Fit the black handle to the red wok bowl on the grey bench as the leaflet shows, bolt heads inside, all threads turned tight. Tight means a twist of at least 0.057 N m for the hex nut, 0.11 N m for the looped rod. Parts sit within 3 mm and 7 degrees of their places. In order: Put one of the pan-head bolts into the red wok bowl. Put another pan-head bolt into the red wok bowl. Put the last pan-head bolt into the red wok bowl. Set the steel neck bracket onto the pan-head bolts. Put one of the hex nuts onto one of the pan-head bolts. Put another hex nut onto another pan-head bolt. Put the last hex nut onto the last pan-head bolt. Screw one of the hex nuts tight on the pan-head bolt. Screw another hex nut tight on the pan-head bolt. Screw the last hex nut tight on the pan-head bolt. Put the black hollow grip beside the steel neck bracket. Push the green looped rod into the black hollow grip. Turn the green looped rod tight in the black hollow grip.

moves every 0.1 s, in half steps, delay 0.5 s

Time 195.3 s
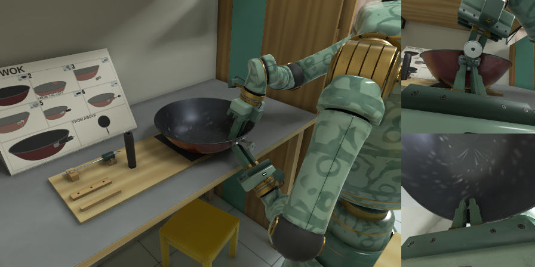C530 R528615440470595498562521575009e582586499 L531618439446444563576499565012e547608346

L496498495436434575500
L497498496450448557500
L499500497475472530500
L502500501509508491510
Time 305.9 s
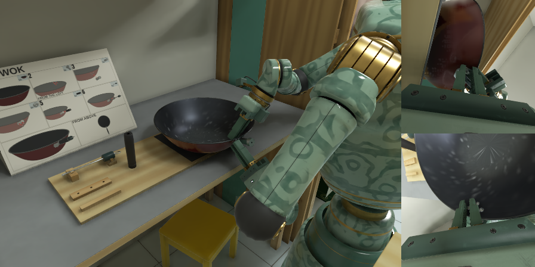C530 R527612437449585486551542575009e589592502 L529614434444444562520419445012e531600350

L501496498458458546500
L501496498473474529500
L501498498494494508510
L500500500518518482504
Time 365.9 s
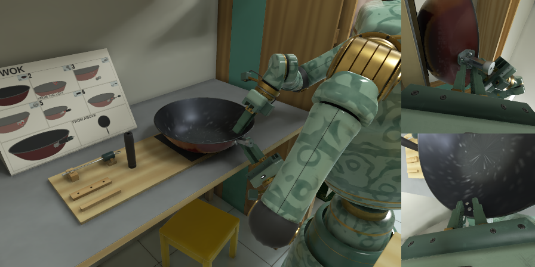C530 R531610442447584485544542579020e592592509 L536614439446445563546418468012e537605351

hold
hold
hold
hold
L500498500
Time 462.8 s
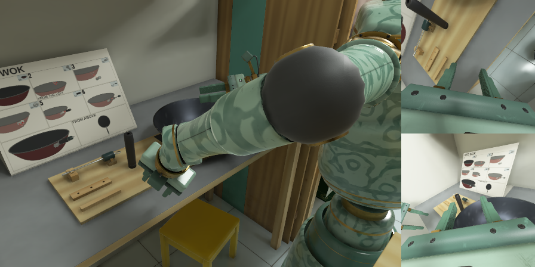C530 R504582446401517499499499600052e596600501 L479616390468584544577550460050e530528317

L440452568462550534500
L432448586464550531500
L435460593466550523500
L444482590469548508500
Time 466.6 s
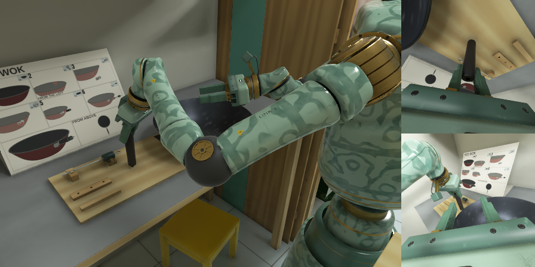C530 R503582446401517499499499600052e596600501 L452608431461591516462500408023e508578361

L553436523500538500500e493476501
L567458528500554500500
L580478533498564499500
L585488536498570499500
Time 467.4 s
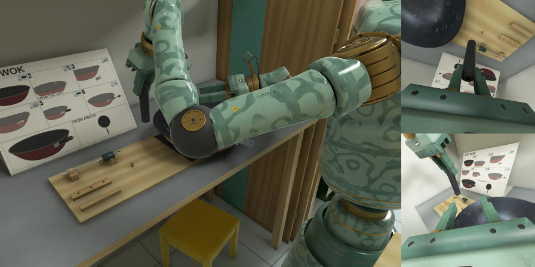C530 R503582446401517499499499600052e596600501 L465576436466590526440500420023e502564363

L545496517498538499500
L528496510501522498500
L514498503501510498500
hold
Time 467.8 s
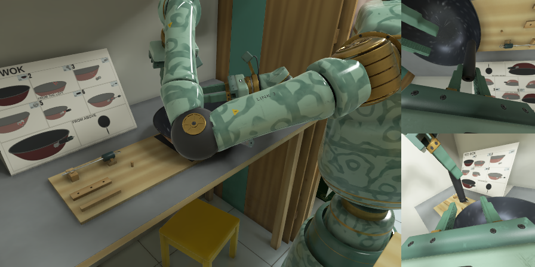C530 R503582446401517499499499600052e596600501 L485573444485590540406499466023e502565364

hold
hold
R493502496500500500496
R483506493
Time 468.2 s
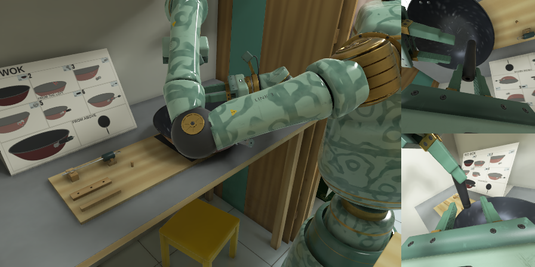C530 R503582446401517499499499600052e596600501 L493572447495591542401500489023e502567367

R471510487503498499500
R461512484
R458510489
R463508494
R469506499
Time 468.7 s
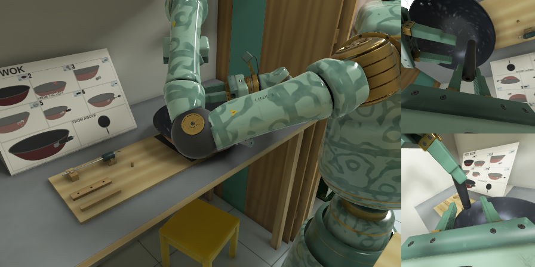C530 R503582446401517499499499600050e596600501 L493573447496591542401500490023e502567367

R473504499
R482502500
R489500499
hold
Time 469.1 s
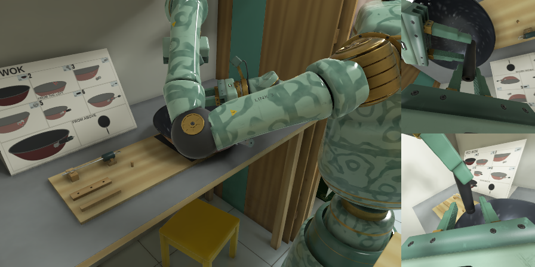C530 R495585443402518499499498600048e591597498 L493573447496591542401500490023e502567367

hold
R502500501500500500460
R502500501500500500460
R501498498500500500466
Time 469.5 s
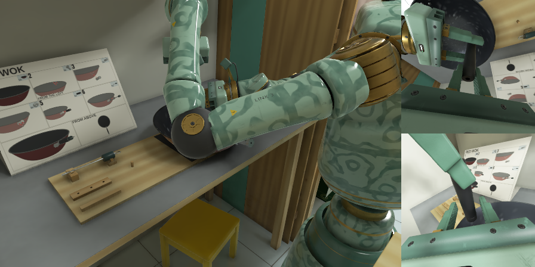C530 R489586443402518499499498600048e588595497 L493573447496591542401500490023e502567367

R501498498
hold
hold
L502500501500500500523
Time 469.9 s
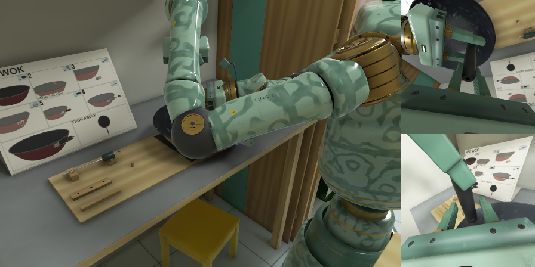C530 R488586443402518499498498600034e588594497 L493573447496591542401500490023e502567367

hold
hold
hold
hold
hold
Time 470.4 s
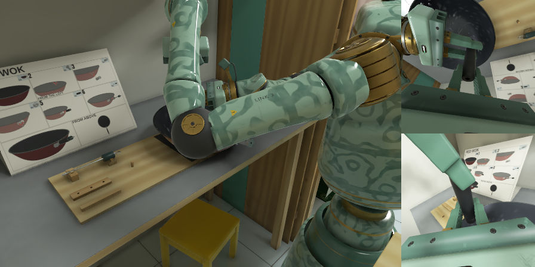C530 R488586443402518499498499600024e588594497 L493573447496591542400500490023e502567367

L501492498
L501480494
L497464485
L493448471
L480442460500498500500
L464446452504492497500
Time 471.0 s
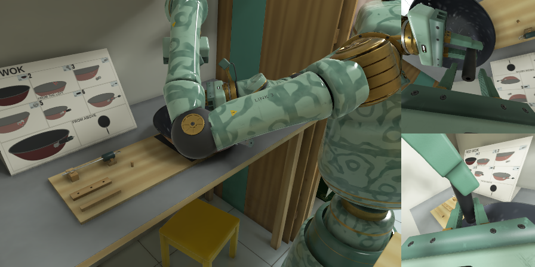C530 R488586443402518499498498600023e588594497 L493573447496591542400500490046e502567367

L457474466509474491480
L461514493517448484500e512530481
L464540513523430478500
L465544515526424473500
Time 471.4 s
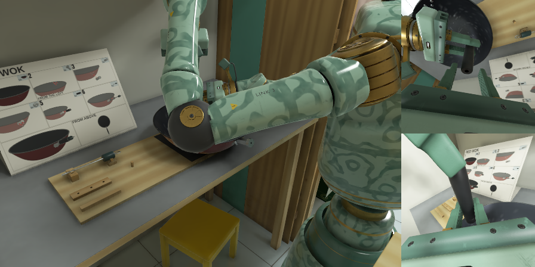C530 R488586443402518499498498600023e588594497 L492566444496591542401500490046e501561365

L461542509524422472500
L459538501520422470500
L454536496521422468500e514526487
L454534494522424466500e512524490
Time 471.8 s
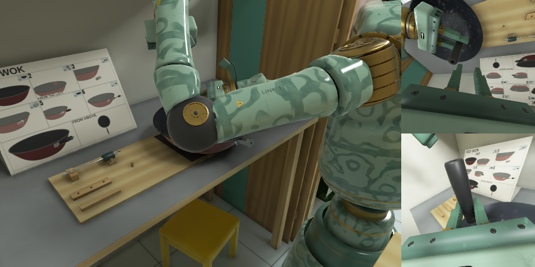C530 R488586443402518499498498600023e588594497 L484561438493588547405508470026e502559359

L455532492520424466500e508516493
L454530489519424467500e506510497
L454530489519424467500e505510498
L454530489521424468500e504510502
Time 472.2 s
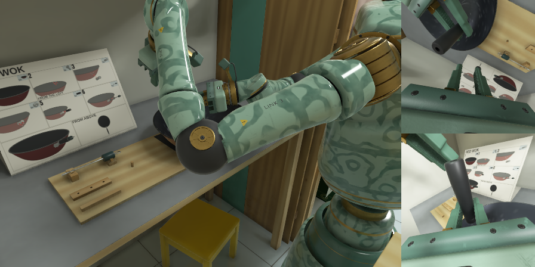C530 R488586443402518499498498600023e588594497 L476570440482582553440534428026e505567355

L454530489521424468500e502512505
L455530490523424469500e501512512
L458532494524422472500
L460532499526422473500
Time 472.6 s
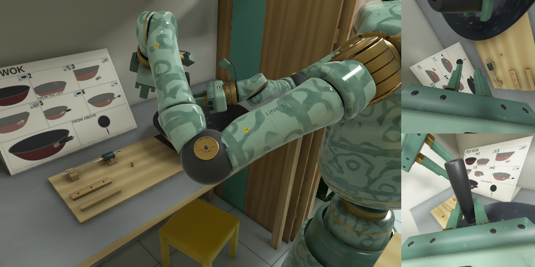C530 R488586443402518499498498600023e588594497 L465577438472580552498554416026e507571354

L463534506529424475500
L466534514532424478500
L471536521533422481500
L474534523533424481500e506534548
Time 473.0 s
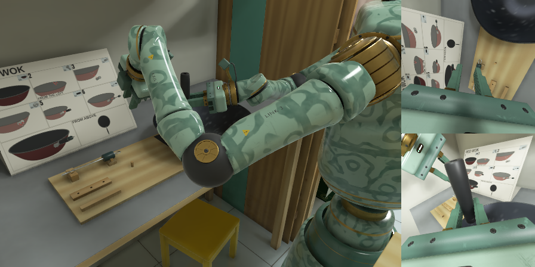C530 R488587443402518499498498600023e588594497 L455584436463581546555559441026e507573355

L475534518533424481500
L476534512533422481500
L475534505532420483500
L477534497531422485500
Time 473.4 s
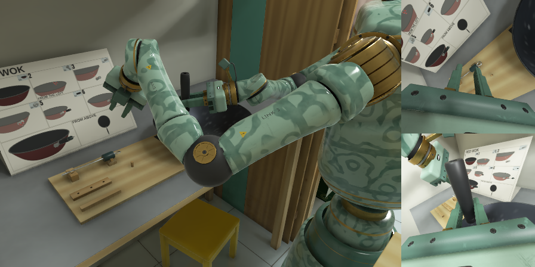C530 R488586443402518499498498600023e588594497 L446592437454580539586551495026e508577360

L479536489530420486500
L480536483528420485500
L483534480527420487500
L487534477525418491500
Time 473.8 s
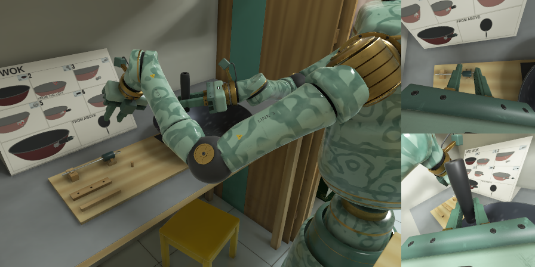C530 R488586443402518499499498600023e588594497 L441600441446579529578533554026e509583370

L491534475523418494500
L493534474524418497500
L497532476521422500500
L500528478518428500500
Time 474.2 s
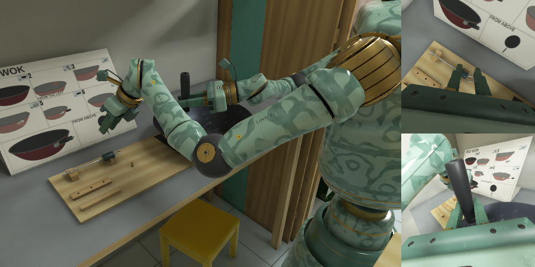C530 R488586443402518499498498600023e588594497 L435608439443581514535509593026e511587380

L502522483512442502500
L502514488508462502500
L502506492504480500500
L502500496502492501500
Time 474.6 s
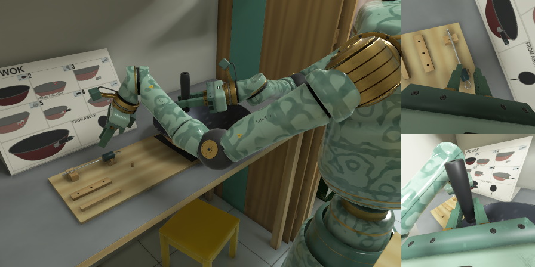C530 R488586443402518499499498600023e588594497 L433615434446584495475490596026e514590390

hold
hold
hold
L492508498500500500494
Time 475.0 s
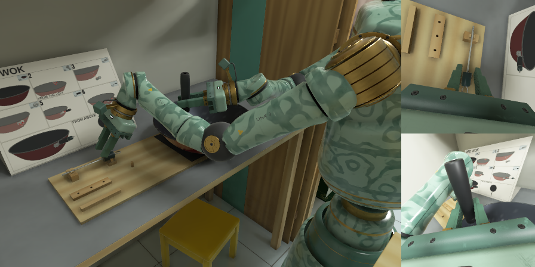C530 R488586443402518499498498600023e588594497 L433621430451585481438481576026e515590397

L484518496
L480526494
L480526494
L483522493
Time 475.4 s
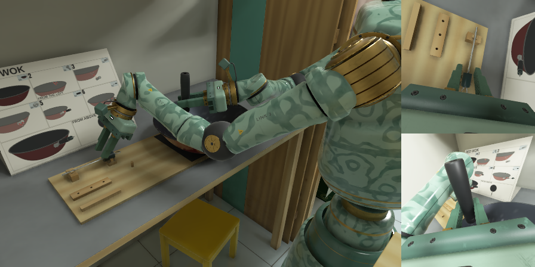C530 R488586443402518499498498600023e588594497 L433621430451585480435480573026e516590398

L489518494
L493512496
L496506500
hold
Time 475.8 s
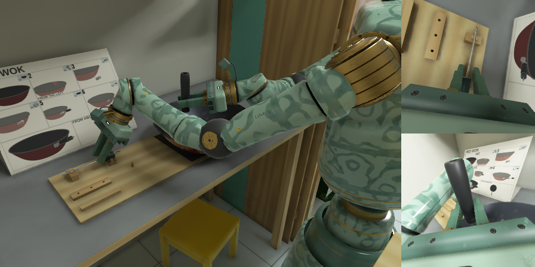C530 R488586443402518499498498600023e588594497 L429626429451585479435481573020e514588398

L502500501
L503500499500500500480
hold
hold
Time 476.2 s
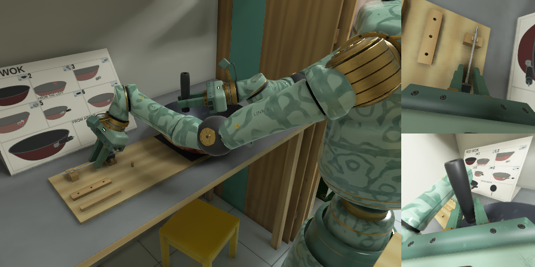C530 R488586443402518499498498600023e588594497 L427629428451585479435480573020e513586398

hold
hold
hold
L500490500
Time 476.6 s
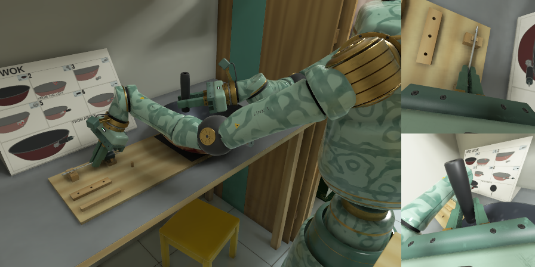C530 R488586443402518499498498600023e588594497 L427630428451585479435480573004e513586398

L500476500e495492497
L502450501e493488496
L504432500501502498500
L516430504503518495500
L531438510505540491500
L546450511507560488500
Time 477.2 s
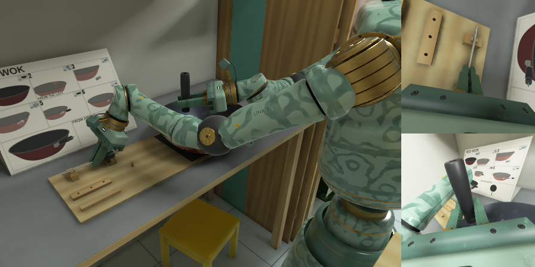C530 R488586443402518499498498600023e588594497 L427628428451585479435480573004e513586398

L557460516508572484500e512528461
L563464517507578483500e507518465
L565466518508580481500
L568464517510582481500
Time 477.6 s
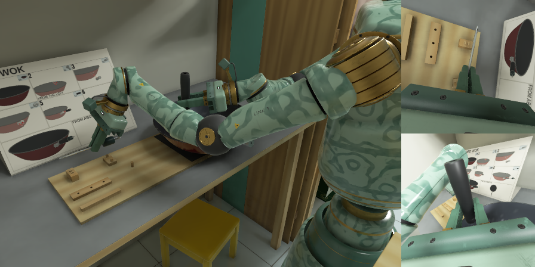C530 R488586443402518499498498600023e588594497 L429615429451586486442480579004e512585397

L569464516509580482500e491492486
L569462516509580482500e475474457
L571460515509582482500e460450429
L571462510509580482500e461440428
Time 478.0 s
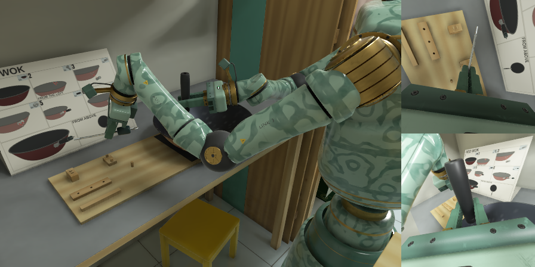C530 R488586443402518499498498600023e588594497 L439608432458590511481480596004e514591389

L571462506510578481500e467438447
L561466505509568482500e473442465
L548472503507554486500e477450474
L533482502505536491500e483464484
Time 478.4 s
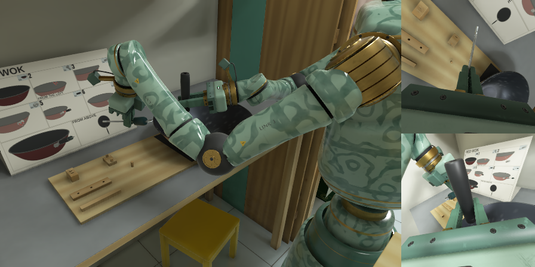C530 R488586443402518499498498600023e588594497 L454600436484592534535473590004e513589384

L521488500503522495500e490476493
L512492499502512496500
L504496500
hold
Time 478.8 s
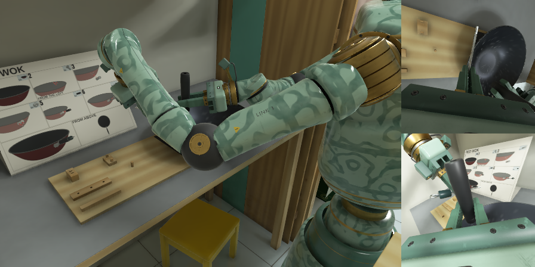C530 R488586443402518499498498600023e588594497 L469592437519590540575461553004e506577372

hold
hold
B494498504
B484496511
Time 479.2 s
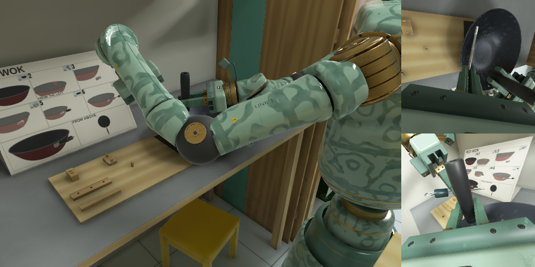C530 R488586443402518499498498600023e588594497 L473590437528588538580457541004e503572370

B473492519
B463489527
B455486533
B447484538
B441482542
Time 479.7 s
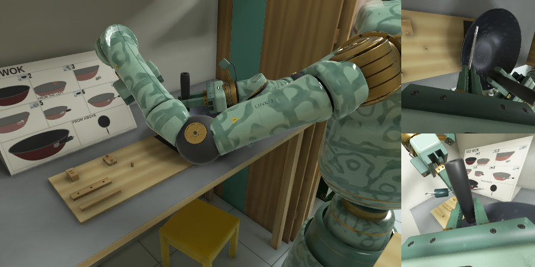C530 R488587443402518498498498600023e589594496 L473590437528588538580457541004e505572369

B438480544
B437480546
B438480545
B441481543
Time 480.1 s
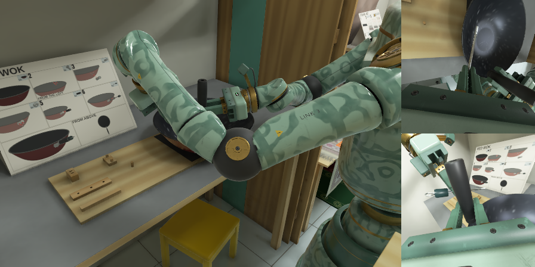C530 R502587427402518491490498600023e598594489 L487590420525588540577457547004e523572355

B446483539
B452486534
B461489527
B471492520
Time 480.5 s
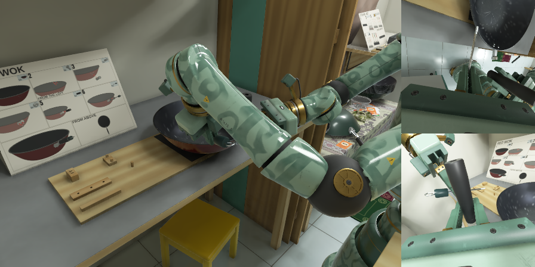C530 R529586404404518478478498597023e615594477 L515590395519588543570457557004e559572335

B483495512
hold
hold
hold
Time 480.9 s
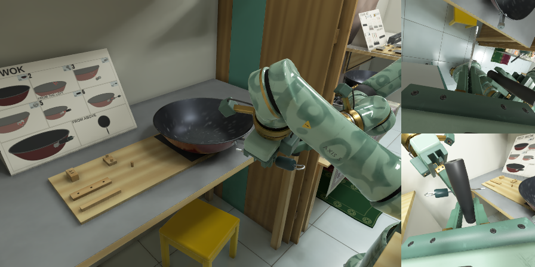C530 R555586386407518467466498594023e632594468 L542590375514588545563457565004e592572321

hold
hold
hold
hold
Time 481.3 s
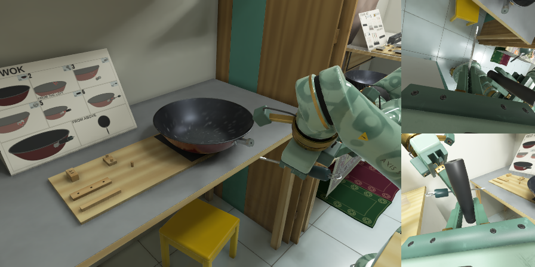C530 R564586380409518464463498593023e638594466 L552589369512588546560457567004e604572317

hold
hold
R502496501 L502496501e501490494
R502484501e502484501 L502482501e505452473
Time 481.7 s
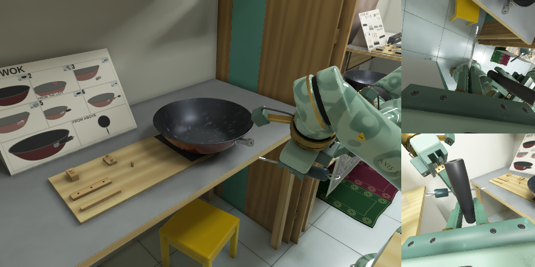C530 R564586380409518464463498593023e638594466 L551590369512588546560457567004e604572317

R503466499e504464500 L503464499e508416463
R504450500e504450500 L504450497e511406470
R503446499e504446500 L503446499e509412482
R500452500e504448500 L500450500e507424490
R499462502e506450501 L498462499e507436495
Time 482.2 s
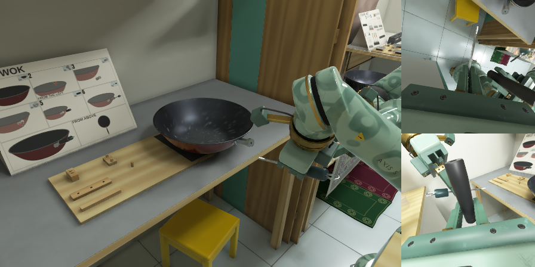C530 R563586380409518464463498593023e638594466 L551590369513588546560457567004e604571316

R499478502e508460502 L498478499e507452499
Re504482502 Le503476499
R500502500
R500502500
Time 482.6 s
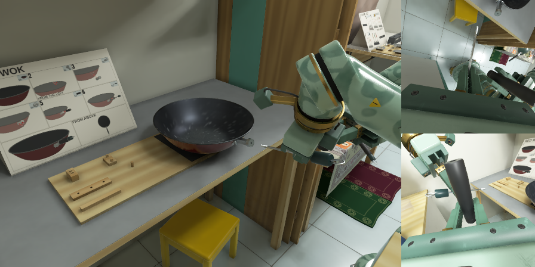C530 R564577380409518464463498593023e638584466 L552580369512588545560457567004e605553311

hold
hold
R504500500494500495500
R504508502487498486500
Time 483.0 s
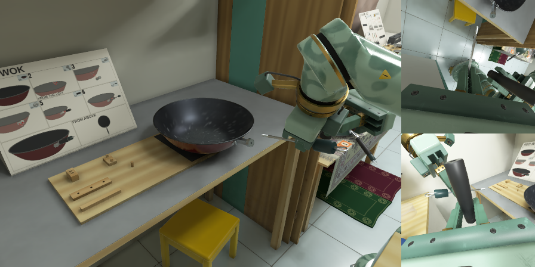C530 R564572380409518464463498593023e640576466 L551575369512588546560457567004e607542310

R507516504475498475500 L502500501
R512522507460498463500
R517528507448496452500
R520530506441494444500
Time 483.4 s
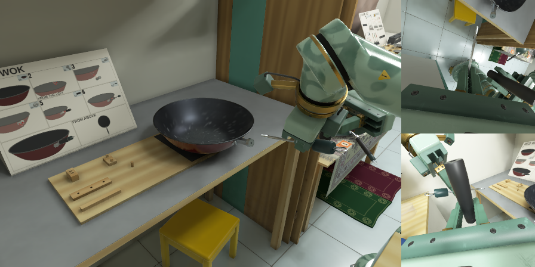C530 R564572380409518464463498593023e639577466 L551575369512588546560457567004e607542310

R520528506436496441500
R519522508434498440500
R519512512434498440500
R518500516436500441500
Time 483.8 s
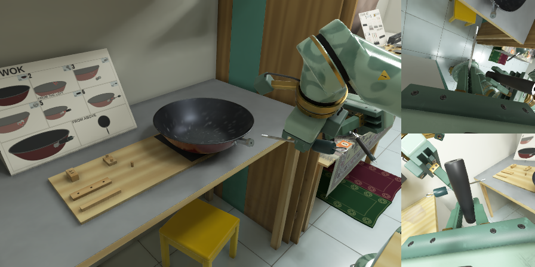C530 R565575381413526458463522590023e642579467 L551575369512588546560457567004e607542310

R515490519433502442500
R514482521433504442500
R511478526434504440500e522514518
R510474528435504439500
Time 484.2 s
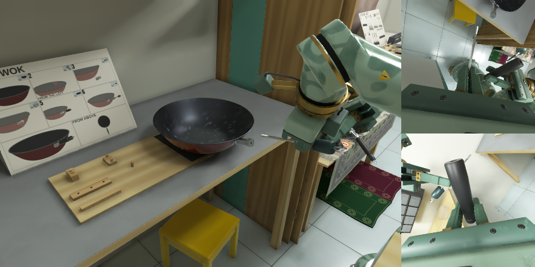C530 R569581382429537440482573566023e646584472 L551575369512588546560457567004e607542310

R506474532437506440500
R499472536440506439500
R497474539441504435500
R497476537446504431500
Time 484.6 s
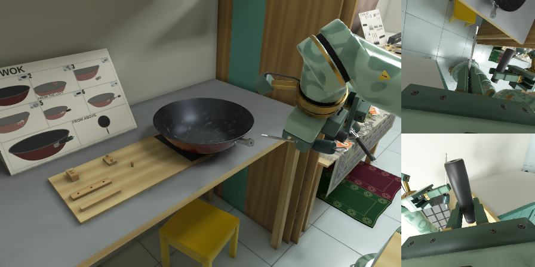C530 R572580386443531424521595523023e650587477 L551575369512588546560457567004e607542310

R495486531452502427500
R496496525460498425500
R496506516469494421500
R498518508480494417500
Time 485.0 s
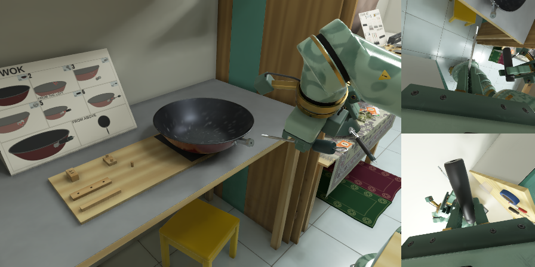C530 R573574393451517414562576479023e654589481 L551575369512588546560457567004e607542310

R501530498493494415500
R505538491503496413500
R503544490512504413500
R499544493517514416500
